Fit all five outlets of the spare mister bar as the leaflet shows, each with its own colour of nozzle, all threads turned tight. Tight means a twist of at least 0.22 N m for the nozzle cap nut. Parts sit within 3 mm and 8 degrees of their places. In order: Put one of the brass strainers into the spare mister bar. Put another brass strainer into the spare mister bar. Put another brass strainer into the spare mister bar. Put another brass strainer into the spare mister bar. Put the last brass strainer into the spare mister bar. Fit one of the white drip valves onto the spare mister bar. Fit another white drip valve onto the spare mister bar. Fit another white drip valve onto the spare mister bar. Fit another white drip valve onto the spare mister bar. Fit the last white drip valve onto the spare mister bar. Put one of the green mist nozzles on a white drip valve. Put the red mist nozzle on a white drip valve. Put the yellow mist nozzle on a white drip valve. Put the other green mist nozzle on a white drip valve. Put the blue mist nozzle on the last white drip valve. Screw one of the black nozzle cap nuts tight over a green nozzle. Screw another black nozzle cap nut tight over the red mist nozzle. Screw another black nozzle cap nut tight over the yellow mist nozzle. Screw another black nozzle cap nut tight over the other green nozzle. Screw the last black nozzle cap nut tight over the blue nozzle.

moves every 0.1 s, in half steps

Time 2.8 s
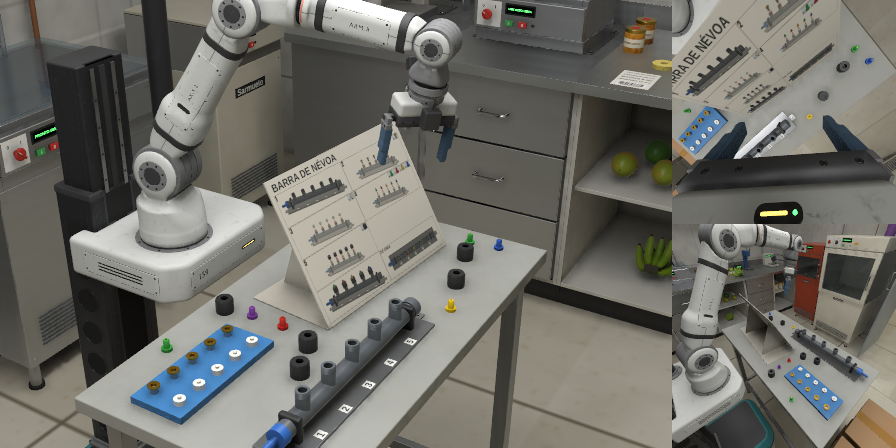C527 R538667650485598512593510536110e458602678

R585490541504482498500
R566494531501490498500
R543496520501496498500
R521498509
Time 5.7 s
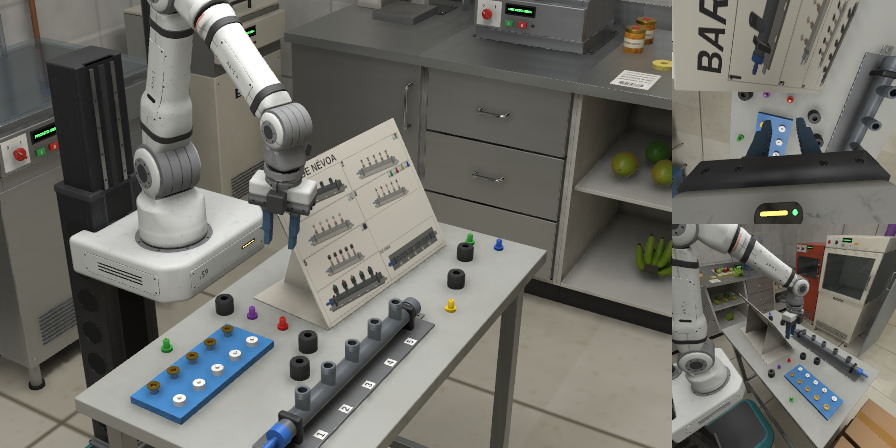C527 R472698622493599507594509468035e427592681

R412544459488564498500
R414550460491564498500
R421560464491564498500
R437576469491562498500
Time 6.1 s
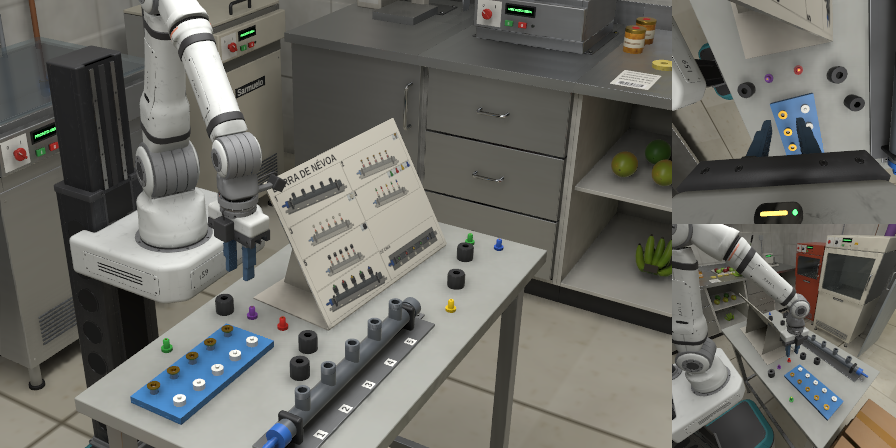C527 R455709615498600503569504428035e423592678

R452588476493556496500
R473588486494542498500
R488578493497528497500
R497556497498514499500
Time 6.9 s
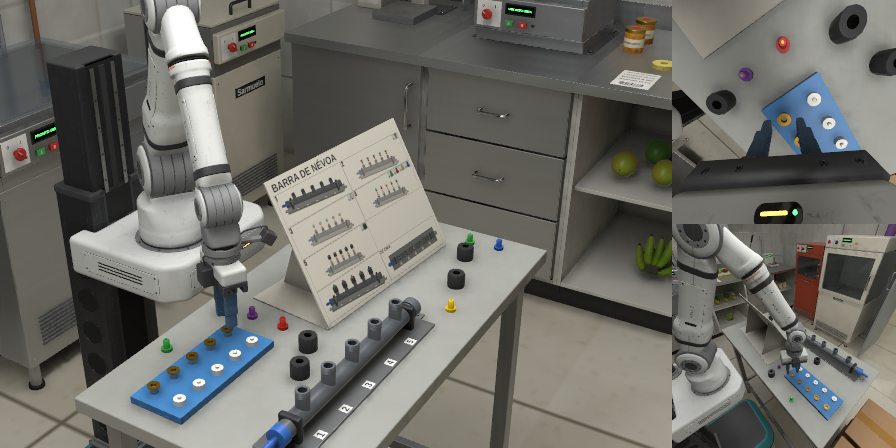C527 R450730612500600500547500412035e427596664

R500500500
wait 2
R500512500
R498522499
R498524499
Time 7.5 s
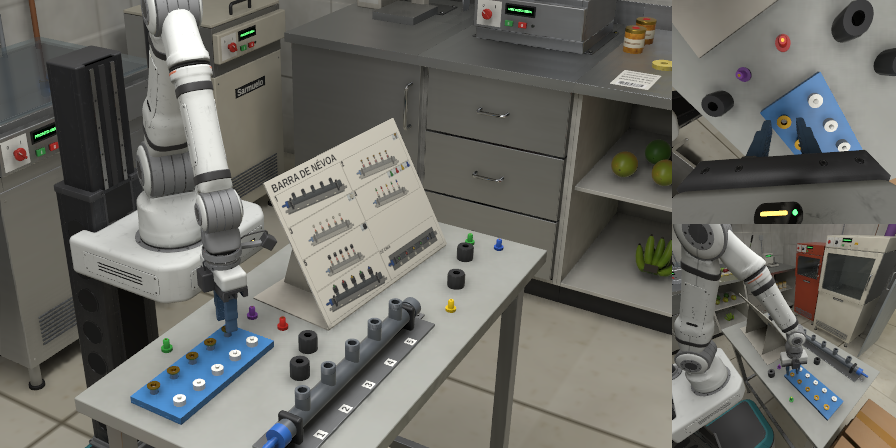C527 R450733612500600500547500412035e428597662

R500518500
R500510500
R500504500
hold
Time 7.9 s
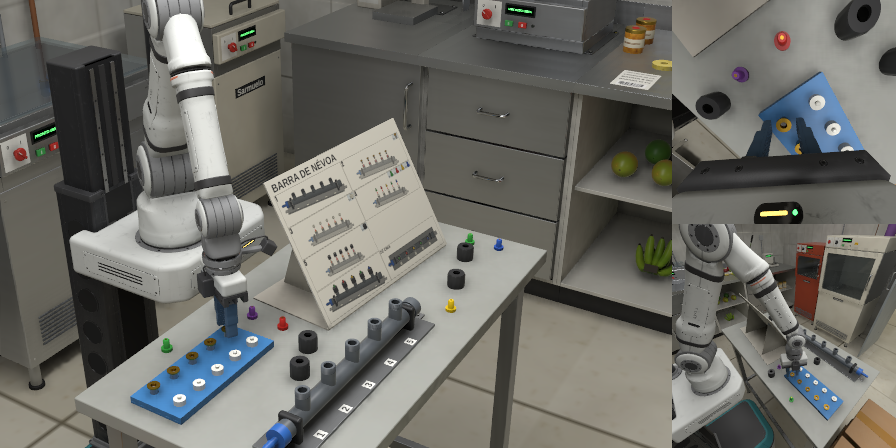C527 R450735612500600500547500412035e429598660

R499500502499500502493
hold
R500500500500500500500
hold
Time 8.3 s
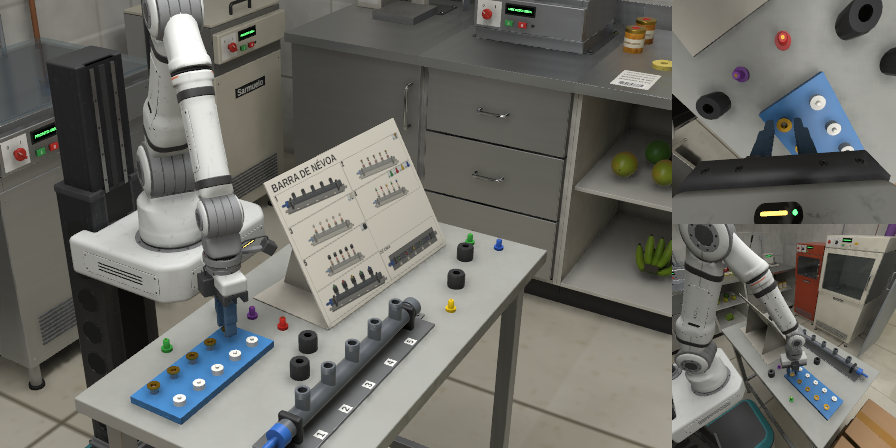C527 R449735612500600500547500412028e429598660

R500500500
hold
R500500500500500500491
R500500500
hold
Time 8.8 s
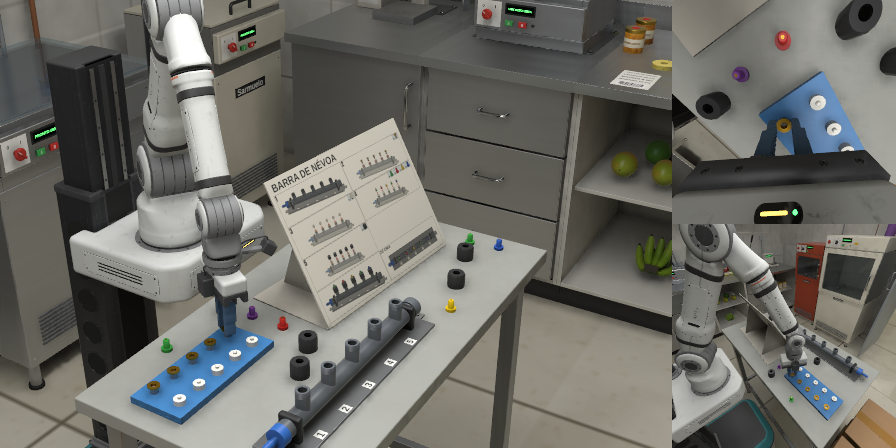C527 R449735612500600500547500412020e429598660

R500500500500500500497
R500500500500500500497
R500500500500500500497
R500500500500500500497
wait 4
R500486500500506500500
R504472495500512500500
R515460476500524500500
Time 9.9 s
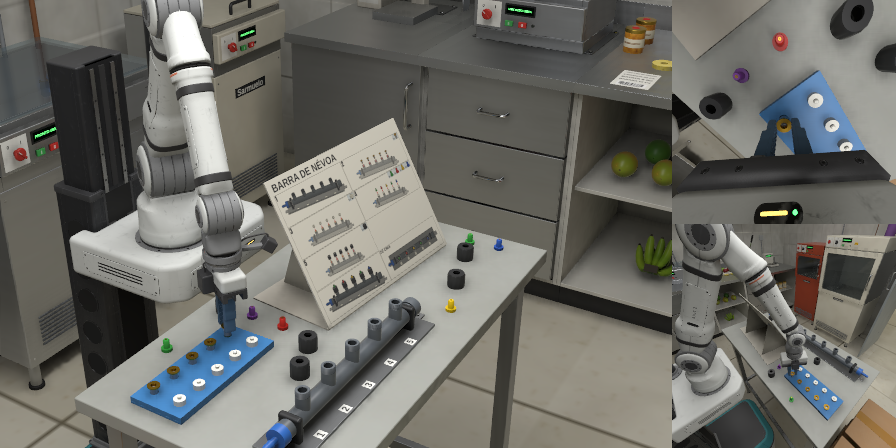C527 R450732612500600500543500410020e428597662

R529456449500534500500
R542460426500542500500
R550466414500544500500
R555472408500544500500
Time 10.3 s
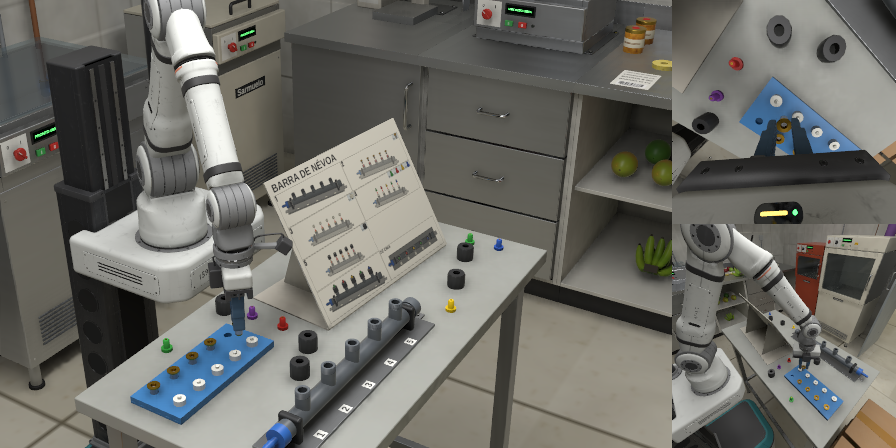C527 R458724598500600500516500401020e430599658

R556472406500544500500
R555472405500546500500
R553472407500546500500
R553472407498544499500
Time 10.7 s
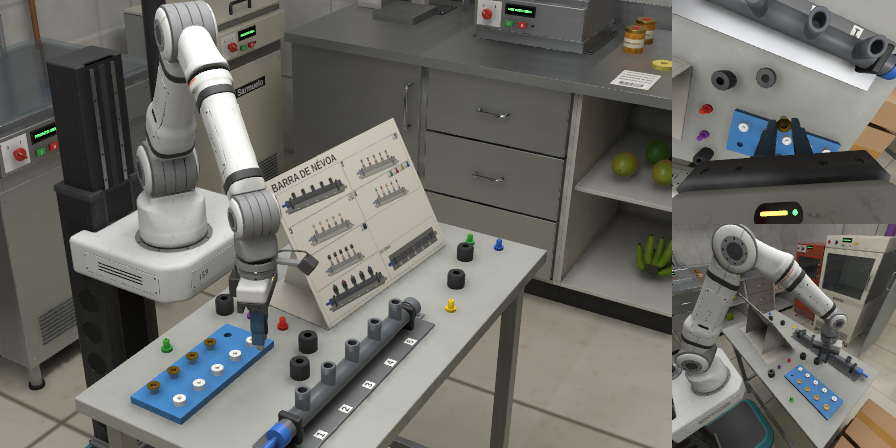C527 R469718578500600501483501401020e436606647

R555472408497544500500
R555472408497542500500
R554474409500538500500
R547482417500530500500
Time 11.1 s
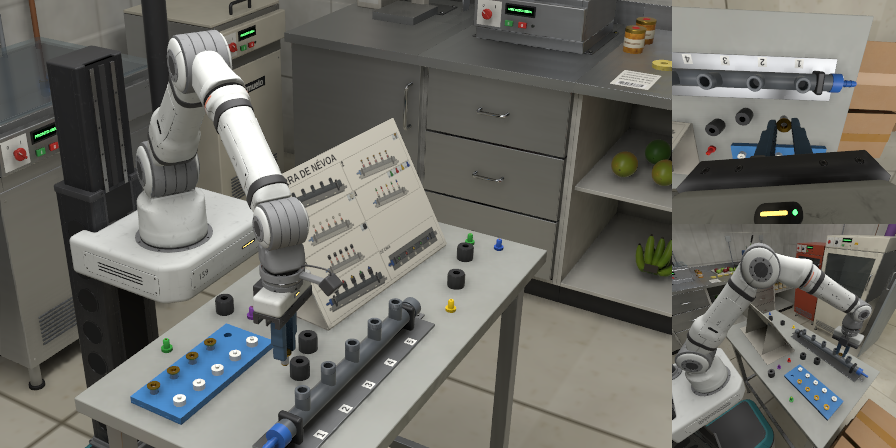C527 R480712559500600500455500411020e443617636

R539490431498520499500
R526504456
R512512479
R504512493
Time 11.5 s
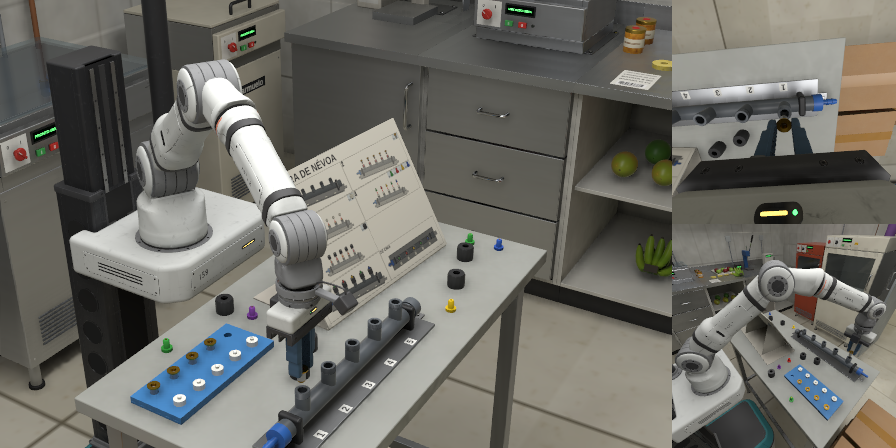C527 R486712549500600500447500415020e447625629

R501506498
hold
hold
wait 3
R500502500
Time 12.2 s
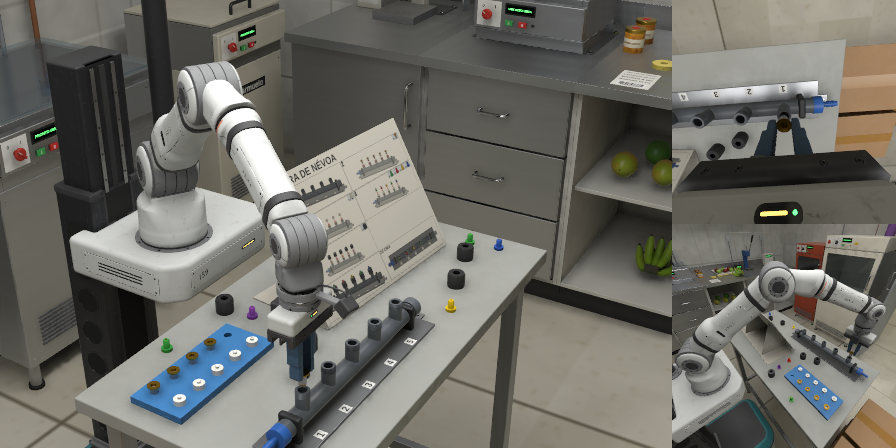C527 R486714549500600500447500415020e447626628

R500506500
R498510499
R498512499
R500512500
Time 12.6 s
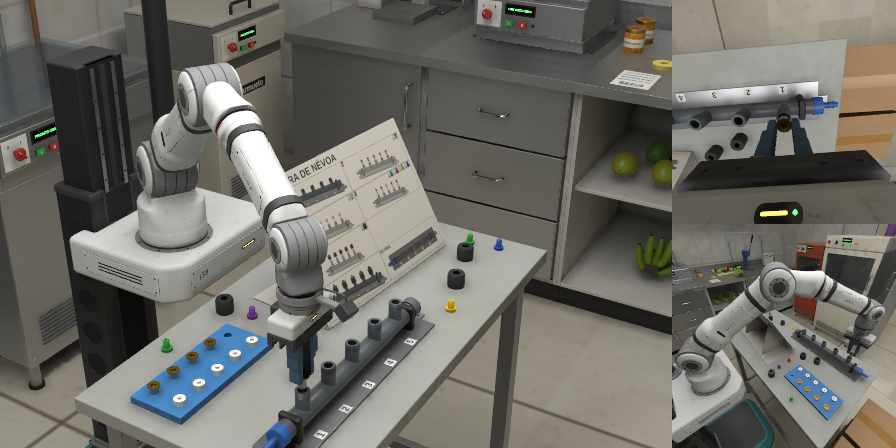C527 R486716548500600500447500415020e447626628

R500512500
R500512500
R499512502
R499512502
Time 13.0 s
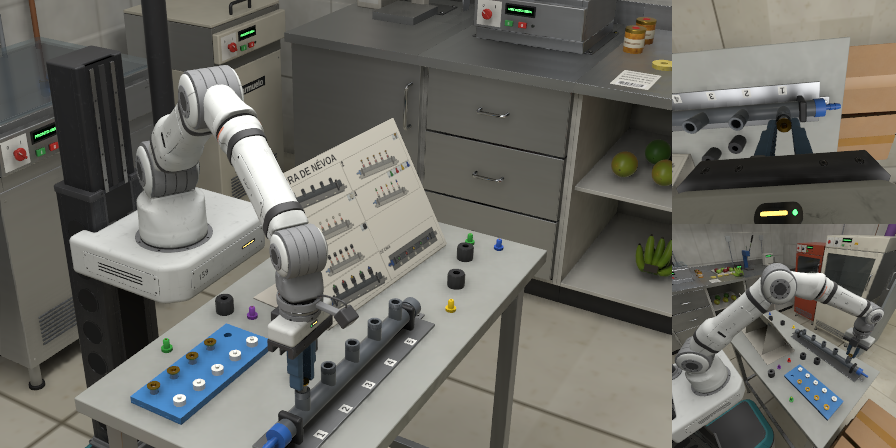C527 R486718548500600500447500415020e447627627

R500512500
R500512500
R500510500
R500508500
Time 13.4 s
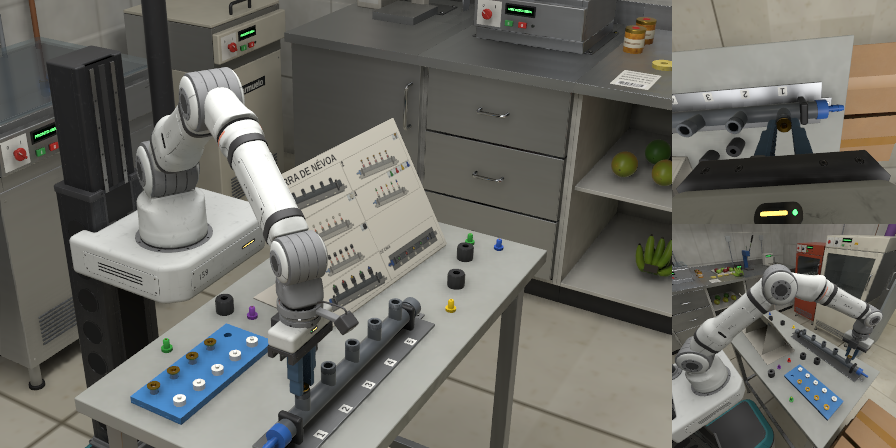C527 R486721548500600500447500415020e448628627

hold
hold
R500500500500500500510
hold
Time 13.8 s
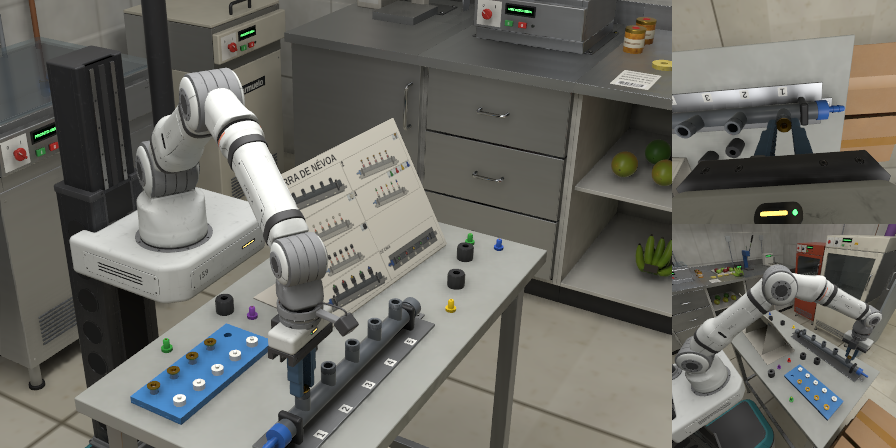C527 R486721548500600500447500415022e448628627

hold
hold
hold
hold
R496488502500500500504
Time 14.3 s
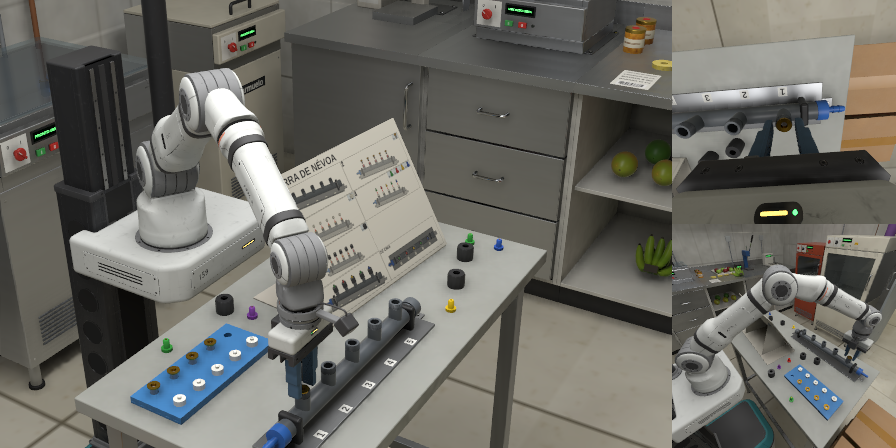C527 R486721548500600500447500415034e448628627

R490478510
R466480529
R442494548
R425506563
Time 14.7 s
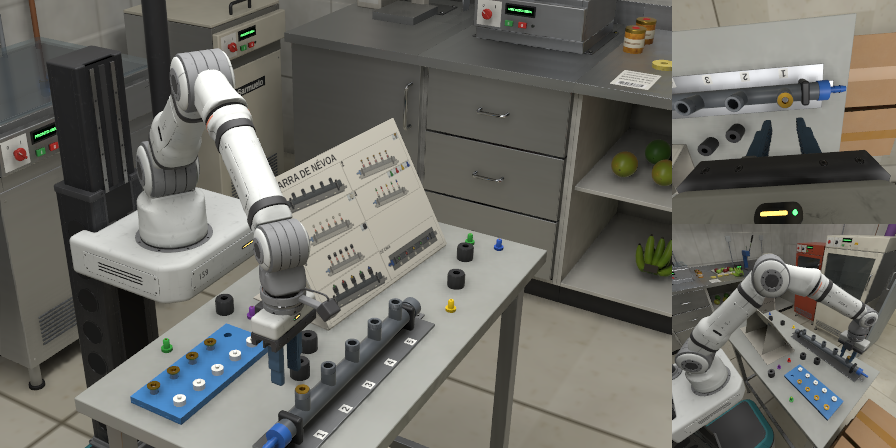C527 R478719555500600500447500415034e444621631

R419514570
R416518571
R416518571
R414520570
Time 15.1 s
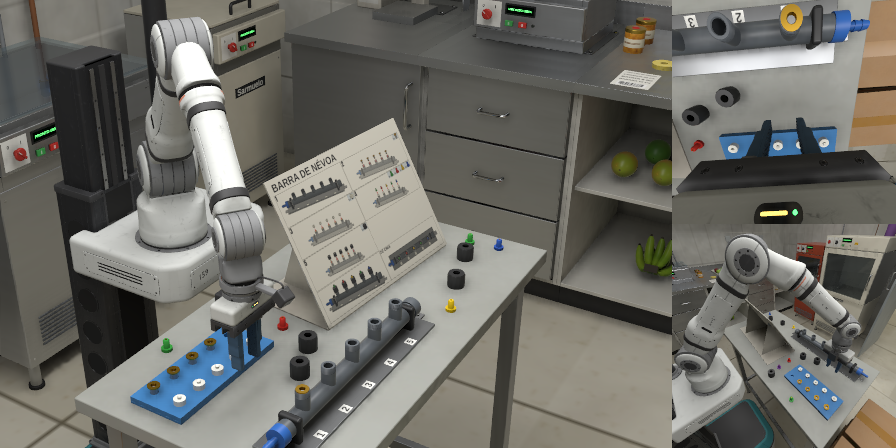C527 R460722570500600499447500415034e435610641

R415520572
R415520572
R417518569
R426520561
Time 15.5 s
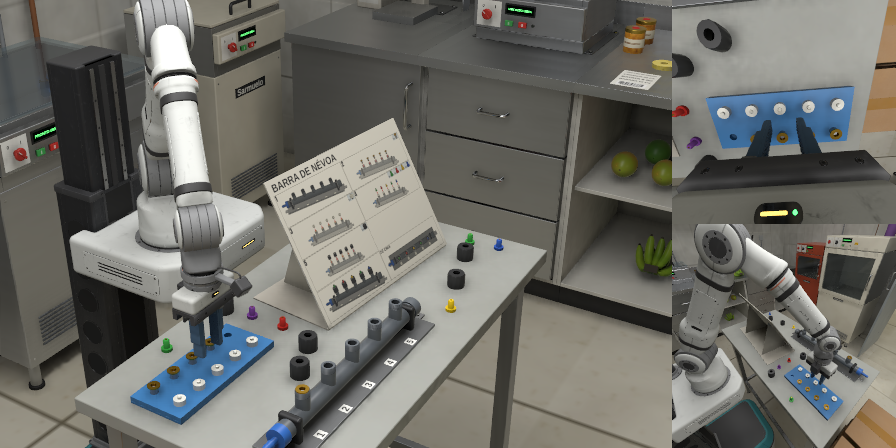C527 R443726585500600499447500415034e426603649

R440524551
R463526532
R483524514
R495516503
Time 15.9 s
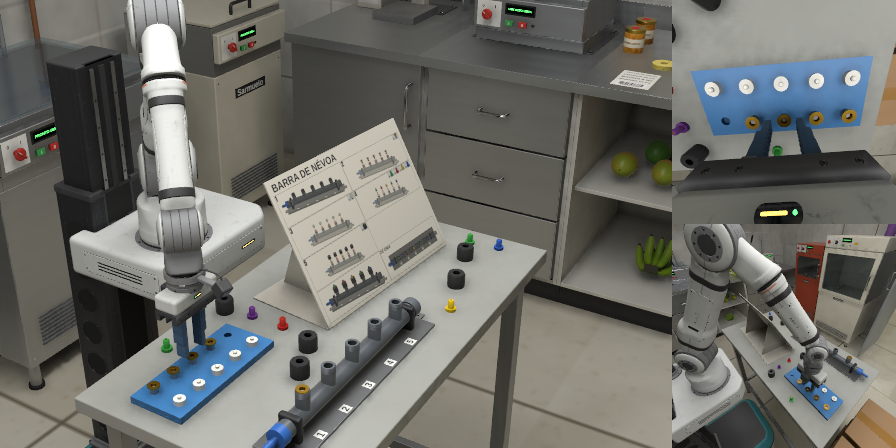C527 R436732591500600500447500415034e423601651

hold
R501500498
hold
hold
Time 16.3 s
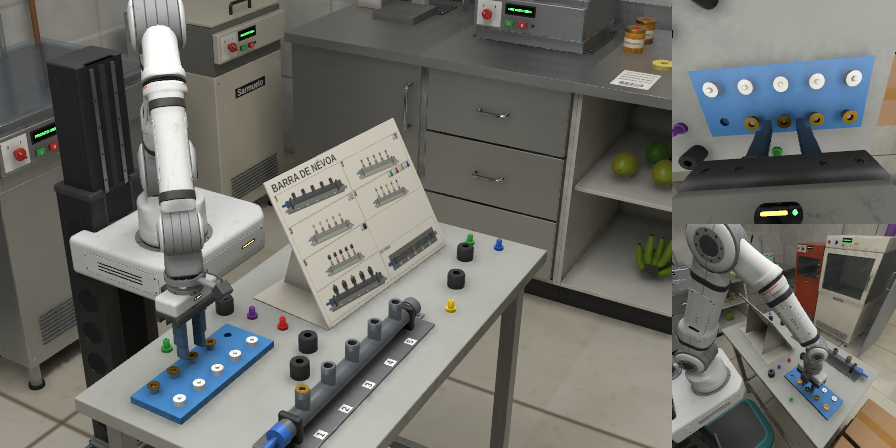C527 R436732591500600500447500415034e423602650

hold
R499508502
R500514500
R500516500
R500510500
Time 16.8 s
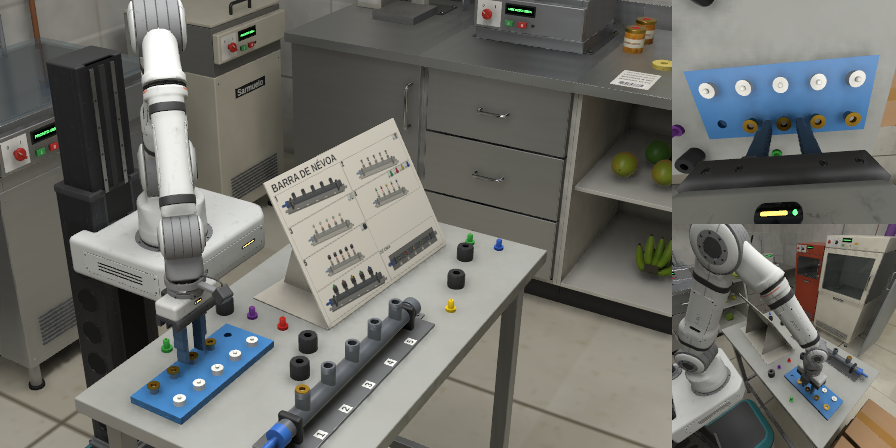C527 R436734591500600500447500415034e423603649

R499506502
R500502500
hold
R500498500500500500494
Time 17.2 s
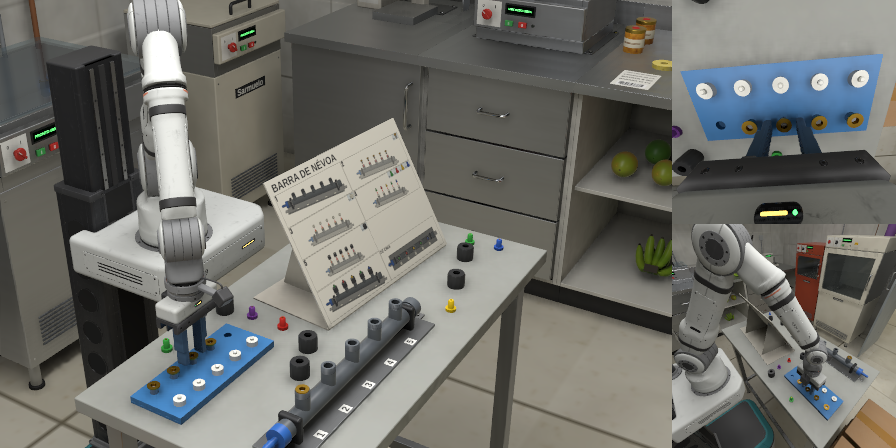C527 R436735591500600500447500415034e424603648

R500500500
hold
hold
R500500500500500500490
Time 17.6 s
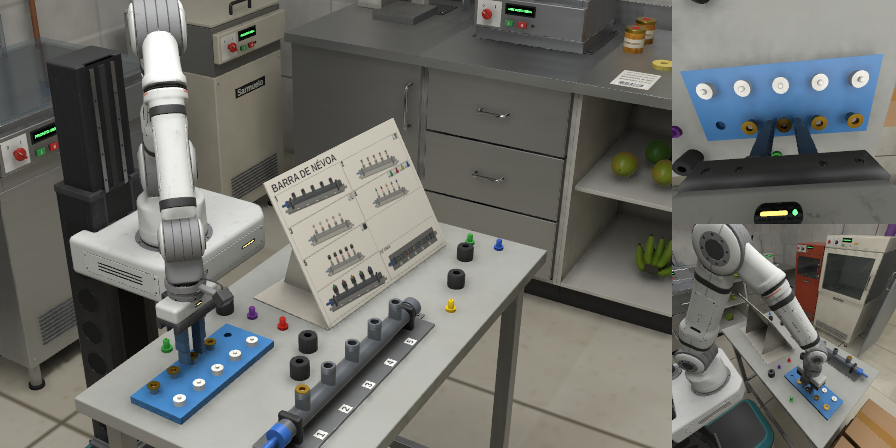C527 R436735591500600500447500415028e424603648

hold
hold
R500500500500500500494
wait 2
R500484500
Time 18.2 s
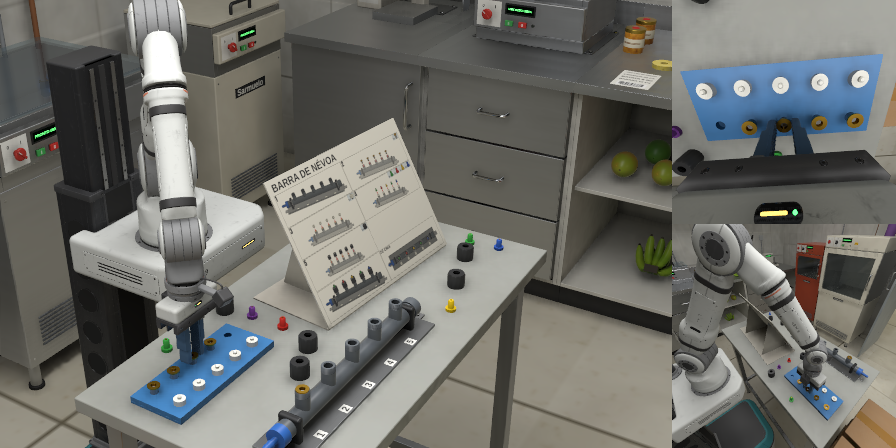C527 R436735591500600500447500415022e424603648

R505470497
R531456487
R559454476
R584458463
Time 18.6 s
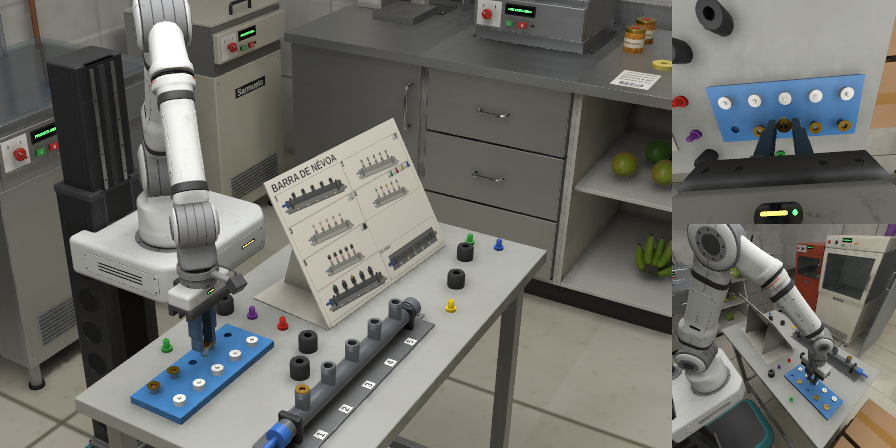C527 R444726587500600500447500415022e425601651

R597464458
R604468456
R604470456
R602470457
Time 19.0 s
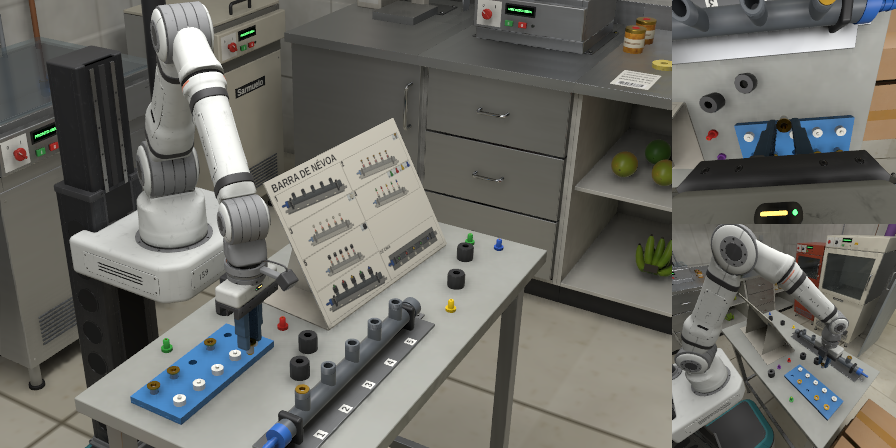C527 R466719578500600500447500415022e434605648

R601470456
R602470454
R601470456
R593476460
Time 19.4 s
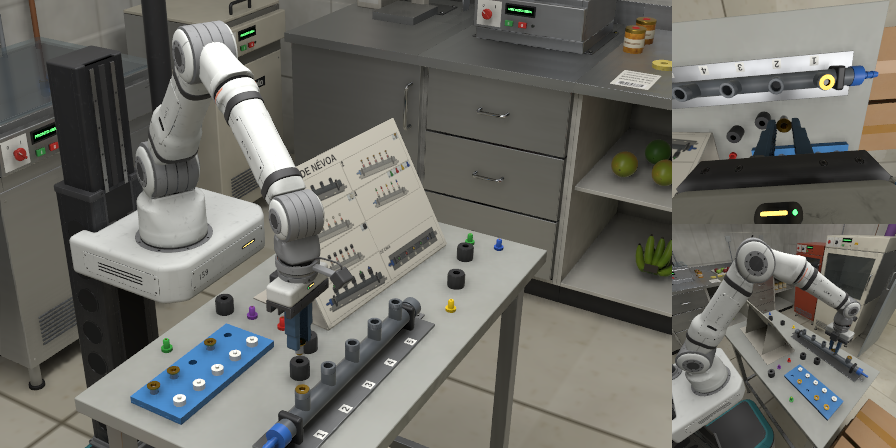C527 R487713569500600500447500415022e444612642

R579486467
R551502479
R525514489
R505514497
